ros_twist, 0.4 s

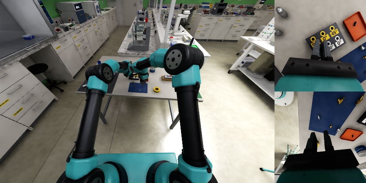R 678 -62 938, 1 -2 -100, 93 36 0, 22. L 869 52 882, 46 -45 -76, -70 -71 -1, 9. Camera 49 -1 1500, 68 -1 -74, -2 -100 0

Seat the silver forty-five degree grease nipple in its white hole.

right_twist: {linear: {x: 0.000, y: 0.000, z: 0.000}, angular: {x: 0.00, y: 0.00, z: 0.00}}
right_gripper: {position: 0.022}
left_twist: {linear: {x: 0.000, y: 0.001, z: -0.003}, angular: {x: 0.00, y: 0.00, z: 0.00}}
left_gripper: {position: 0.019}
